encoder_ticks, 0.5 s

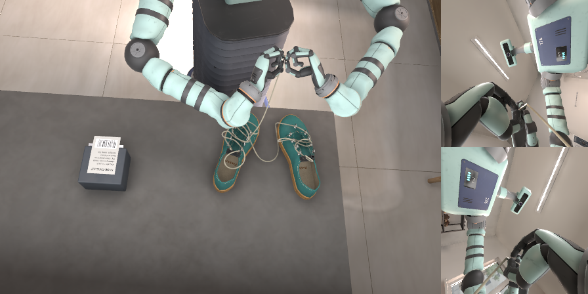R joints 63 44 -61 86 -20 91 19, 410 -15 269, -25 96 -12, -49 -2 87, 0, tips 15 29 90, 16 45 92, 5 37 57. L joints 74 36 -70 72 -22 104 16, 420 -22 276, -41 -90 -16, 50 -7 -87, 0, tips 15 -32 90, 16 -43 91, 5 -37 54. Torso joints 250. Base. Camera 917 -356 1014, -36 14 -92, 23 97 6
2761,2552,1359,3025,1826,3084,2266,0,15,29,90,16,45,92,5,37,57,2894,2453,1255,2867,1796,3232,2228,0,15,-32,90,16,-43,91,5,-37,54,250,0,0,2048

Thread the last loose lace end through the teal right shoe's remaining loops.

2730,2635,1369,3082,1879,3034,2316,7,15,26,90,15,53,91,5,37,62,2894,2503,1239,2932,1853,3110,2263,0,15,-38,87,18,-36,87,5,-38,53,250,0,0,2048
